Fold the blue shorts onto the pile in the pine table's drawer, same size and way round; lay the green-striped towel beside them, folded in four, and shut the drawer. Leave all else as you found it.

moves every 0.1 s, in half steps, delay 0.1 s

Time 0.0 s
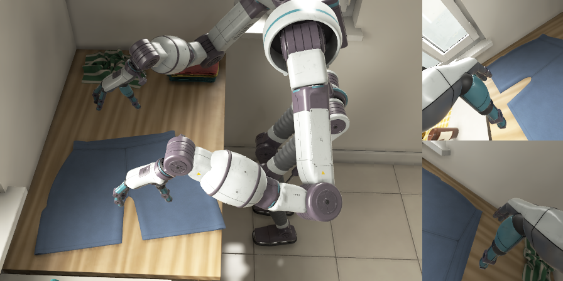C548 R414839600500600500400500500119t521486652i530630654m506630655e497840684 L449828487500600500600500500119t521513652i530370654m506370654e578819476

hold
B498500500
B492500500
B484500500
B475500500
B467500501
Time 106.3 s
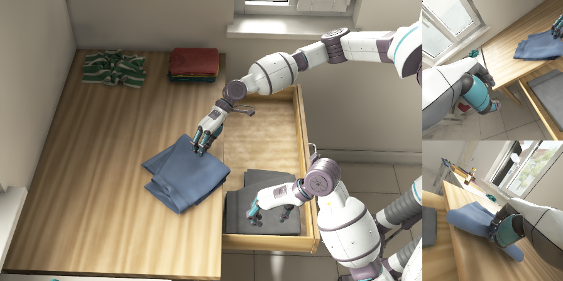C548 R493869569468589466440454435002t522551651i530574655m506573654e623810653 L543826468500600500600500500045t522475653i530409654m506409655e630844401

R519500469500520500500m501489495e501472519
R516500475497516501500e507494508
R518502471497514501500e516520495
R512498475497512501500m500489495e525542484
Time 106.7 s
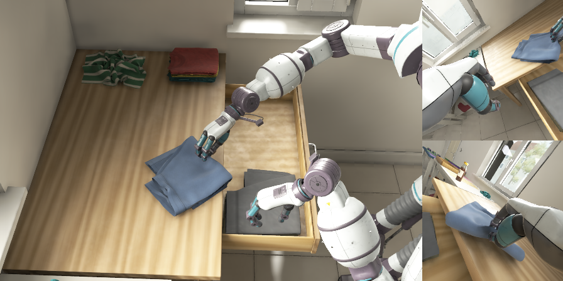C548 R497869564464588470432453443002t522551651i530574655m507573654e624804657 L543827468500600500600500500045t522475653i530409654m506409655e630844401

R514496471500516500500e542572466
R516502468500522500500e558602445
R519500462500526500500
R519502462500528500500
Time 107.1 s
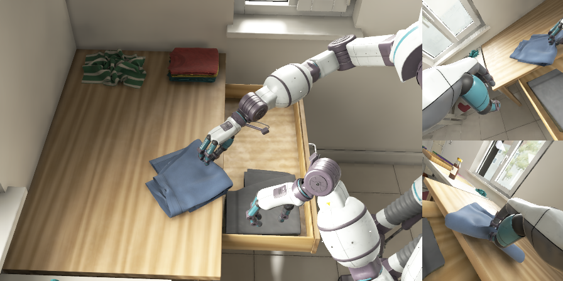C548 R500869558461588474426453452002t521551651i530574655m506573654e631817651 L543826468500600500600500500045t522475653i530409654m506409655e630844401

R516500463502528501500
R516502463502528501500
R516502463502528501500
R518502464502526501500
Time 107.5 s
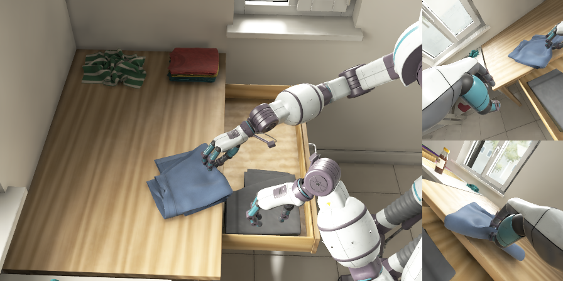C548 R503869551457588482418453467002t521551651i530574654m506573654e643838634 L543826468500600500600500500045t522475653i530409654m506409655e629844401

R518502464502524501500
R517502466502522501500
R517502466500522500500
R516502468501520498500
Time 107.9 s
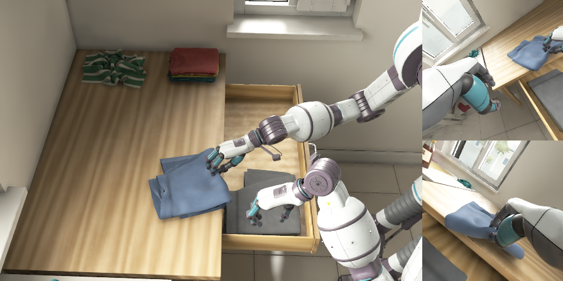C548 R506869545454588489414453480002t520551651i530573654m506573654e651852614 L543826468500600500600500500045t522475653i530409654m506409655e629844401

R516502470501520498500i499479492
R517502473502518501500
R518502476502516501500t505525489
R518502480503512499500i499479491
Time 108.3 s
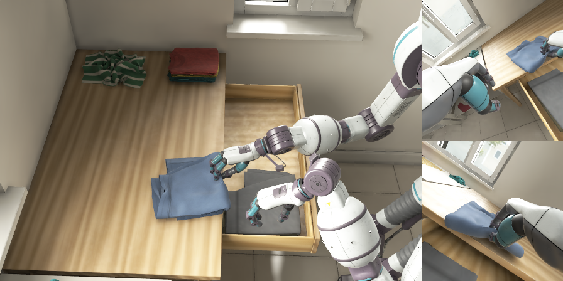C548 R510869539453588495412453492002t520551651i530573654m506573654e657859597 L543826468500600500600500500045t522475653i530409654m506409655e629844401

R517500482501510498500
R517502486500508500500
R513500489500506500500
hold
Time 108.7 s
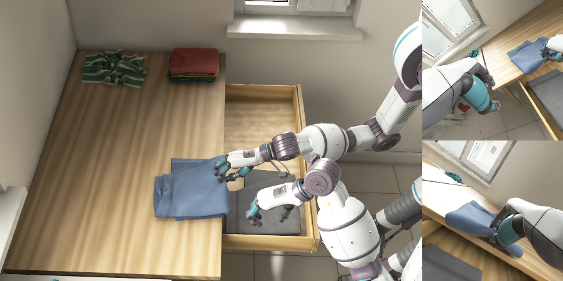C548 R513869536453588498412453498002t519551651i529573654m506573655e662862587 L543826468500600500600500500045t522475653i530409654m506409655e629844401

R503500499
hold
hold
hold
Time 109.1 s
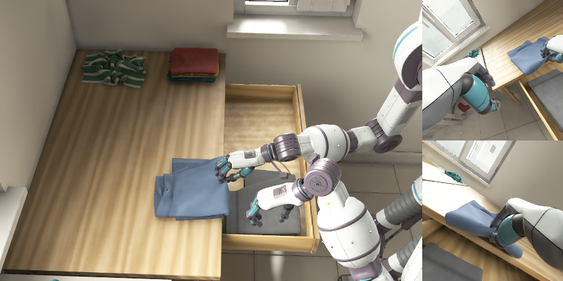C548 R514869536453588499412453498002t519551651i529573654m506573655e663862585 L543826468500600500600500500045t522475653i530409654m506409655e629844401

R510502499
R519504499499500497500
R525506500500502496500
R527504501501502494500e512498507
R530506499499500493500e516498509
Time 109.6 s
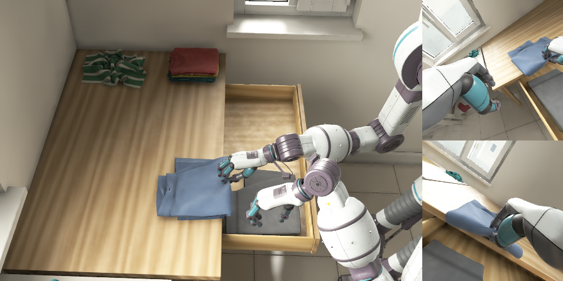C548 R517870536455589499411455498002t519551651i529573654m506573655e665862585 L543826468500600500600500500045t522475653i530409654m506409655e629844401

R532508500500500491500e518498508
R537510500500500491500e523500504
R538510501500502491500e523500504
R541514500500502491500e526500503
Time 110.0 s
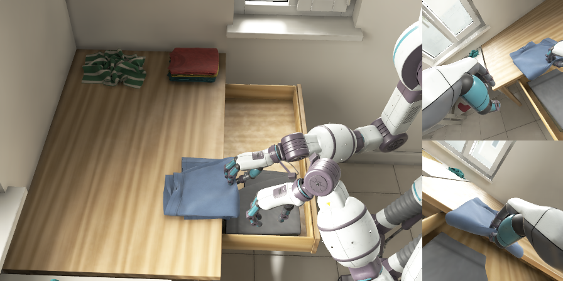C548 R523871536459591499409459499002t519551651i529573654m506573655e669862587 L543826468500600500600500500045t522475653i530409654m506409655e630844401

R541512500501502489500e527498501
R544514499500500488500
R544516499500500488500
R544522499500502488500
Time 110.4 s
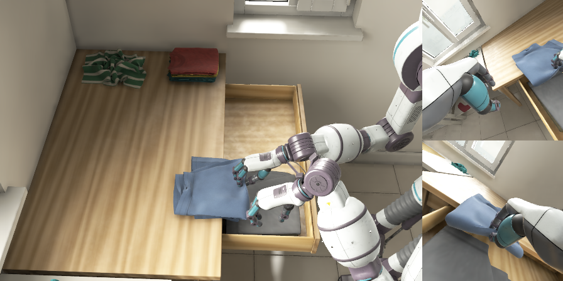C548 R532874536466594500406466499002t519550651i529572654m506573654e675862587 L543826468500600500600500500045t522475653i530409654m506409655e629844401

R544522499500502488500
R544524499500502488500
R544524499500500488500
R544524499500500488500
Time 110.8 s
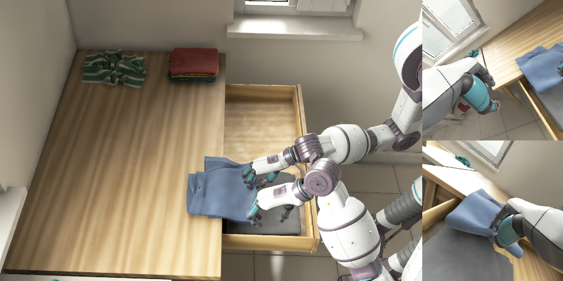C548 R541879536473596500404473500002t519550651i529572654m506573654e681861587 L543826468500600500600500500045t522475653i530409654m506409655e630844401

R544526499500502488500
R544526499500502488500
R542524498501502489500
R542522498501500489500e524494506
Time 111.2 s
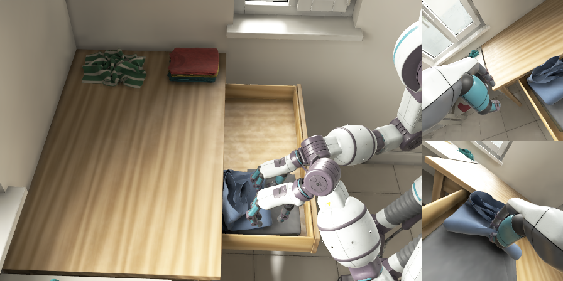C548 R550884536480598499402480501002t519550651i529572654m506573654e687860587 L543826468500600500600500500045t522475653i530409654m506409655e630844401

R544522499500500488500e524494506
R543522501500500488500e524494506
R541520500500502488500e524494502
R539518499501502489500
